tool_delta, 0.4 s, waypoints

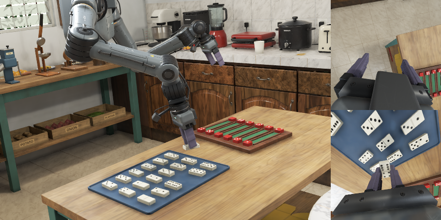R 44 520 1425, 21 98 5, -36 3 93, 26. L 235 377 2199, 41 91 8, 34 -7 -94, 94. Base. Camera 1434, -2 27 96, 100 8 0

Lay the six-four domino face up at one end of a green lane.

R461550496487498434474 L500500500 B500500500
